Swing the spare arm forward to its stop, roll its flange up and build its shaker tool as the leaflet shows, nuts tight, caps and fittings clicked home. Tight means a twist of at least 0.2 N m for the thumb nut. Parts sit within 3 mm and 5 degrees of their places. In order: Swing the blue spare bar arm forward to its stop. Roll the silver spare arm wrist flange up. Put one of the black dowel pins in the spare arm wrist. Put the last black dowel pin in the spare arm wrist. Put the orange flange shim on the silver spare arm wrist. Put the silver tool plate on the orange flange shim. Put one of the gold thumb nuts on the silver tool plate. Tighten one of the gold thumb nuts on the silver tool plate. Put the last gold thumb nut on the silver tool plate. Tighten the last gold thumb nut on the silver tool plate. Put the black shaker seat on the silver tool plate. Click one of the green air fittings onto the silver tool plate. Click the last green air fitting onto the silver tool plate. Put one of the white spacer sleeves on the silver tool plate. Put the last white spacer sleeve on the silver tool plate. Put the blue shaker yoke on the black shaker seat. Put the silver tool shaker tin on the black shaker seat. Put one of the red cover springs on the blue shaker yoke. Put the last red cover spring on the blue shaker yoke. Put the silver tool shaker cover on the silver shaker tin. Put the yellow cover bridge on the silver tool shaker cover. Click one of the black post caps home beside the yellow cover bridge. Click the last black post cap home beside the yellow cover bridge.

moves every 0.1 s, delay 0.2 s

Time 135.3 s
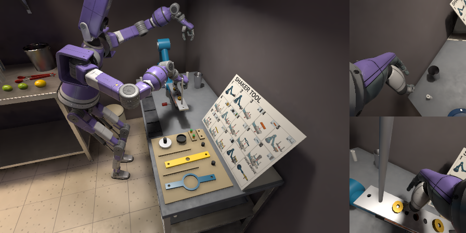C541 R508656505495598521597500525029t508515624i515574625m507544574r490540566e444618426 L525607603500600500402500519020t516478624i515428626m506457574r490460566e436591614

R494500501t506507500
hold
Rt503504500
Rt503504500
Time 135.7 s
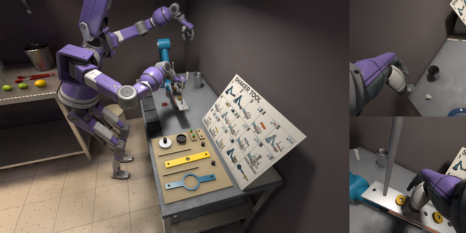C541 R505656504495598520597499525027t513517624i515574625m507544574r490540566e443618424 L525607604500600500402500519020t516478624i515428626m506457574r490460566e436591614

R500500501
R499500503t504504500
R497500505t504505500
R496500506t505505500
R496500507
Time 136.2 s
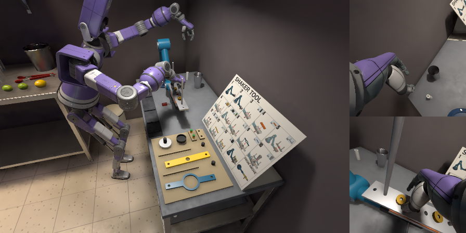C541 R504656505495598520597500525026t512518624i515574625m507544574r490540566e443618425 L525607603500600500402500519020t516478624i515428626m506457574r490460566e436591614

R497500508t507505499
R499500509
R501500509t508507499
R502500508
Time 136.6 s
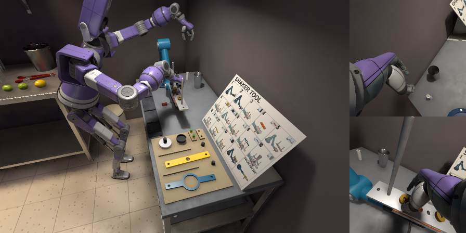C541 R502656507495598520597500525028t513516624i515574625m507544574r490540566e444619426 L525607603500600500402500519020t516478624i515428626m506457574r490460566e436591614

R502500507t505509499
R503499506t502510499e504496505
R505499505t500509499
R505500503t497505500
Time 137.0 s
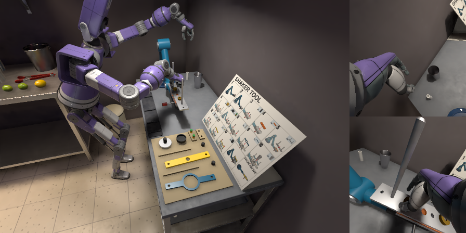C541 R503656510495598521597500525022t521521624i515574625m507544574r490540566e445618428 L525607604500600500402500519020t516478624i515428626m506457574r490460566e436591614

R505501502t496503500
R505500502t495502500
R506500501t494502499
R507500499
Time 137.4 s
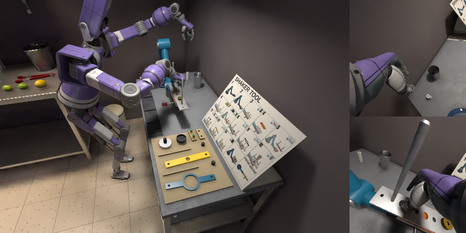C541 R505656512495598521597500525022t520522625i515574625m507544574r490540566e446618430 L525607604500600500402500519020t516478624i515428626m506457574r490460566e436591614

R508500498t493502499
R507501497t492500500
R506501495t492499500
R505501493t492498500
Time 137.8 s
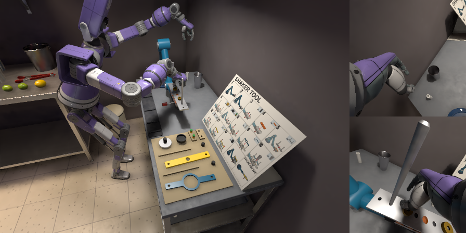C541 R507655512495598521597500525020t519524624i515574625m507544574r490540566e447618431 L525607604500600500402500519020t516478624i515428626m506457574r490460566e436591614

R505502492t491497500
R504502491t490497500
R499501500t488496500
R497501501t487495500
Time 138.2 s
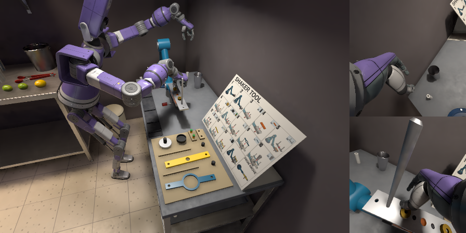C541 R509655511495598521597499525020t520524624i515574625m507544574r490540566e447618431 L525607604500600500402500519020t516478624i515428626m506457574r490460566e436591614

Rt488494500
Rt491492500
Rt491491500
Rt491490500
R498501495499497500500t491489500
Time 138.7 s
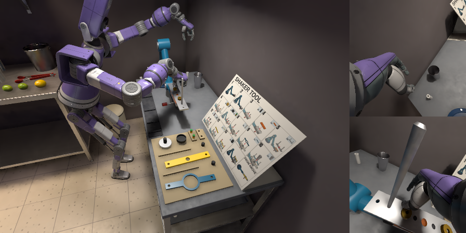C541 R508655512495598521597499524019t514525624i515574625m507544574r490540566e447618431 L525607604500600500402500519020t516478624i515428626m506457574r490460566e436591614

R497498493498492499500t492488500
R494495491496487499500t491487500
R489496489495484498500t490485499
R486496487495482497500t488481500
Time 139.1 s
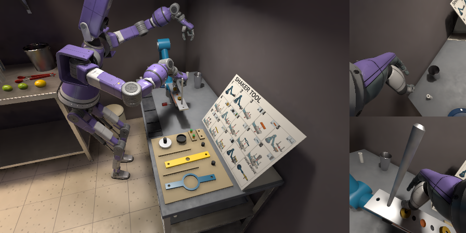C541 R507654512494598518594499534016t518528624i515574625m507544574r490540566e447617430 L525607604500600500402500519020t516478624i515428626m506457574r490460566e436592614

R484497485495481497500t486476501
R483496484495480498500t484469502
R483496484495480498500t482460503
R486497484495481498500t481451503
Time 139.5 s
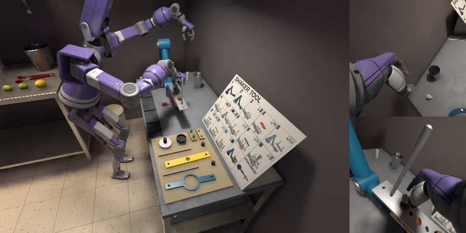C541 R503655510496599511582497558000t520545618i515574625m507544574r490540566e445616426 L526608605500600500402500519020t516478624i515428626m506457574r490460566e436591614

R490509492495481499500t490464498
R499508500496481498500t507504501e502497502
R501507503496481497500t510519502
R500505501497484497500t510522502
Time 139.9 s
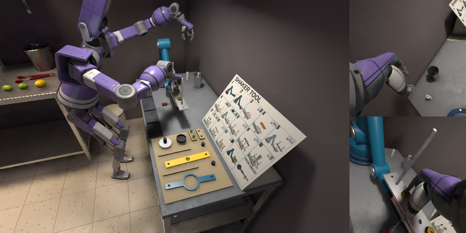C541 R499655505497600503563499578047t503497622i515574625m507544574r490540566e444615423 L525607603500600500402500519020t516478624i515428626m506457574r490460566e436591614

R499503499498491499500t505513500
Rt504497500
R500502500t503499500i501495500
Rt501504500i501490499m500500497r500500497
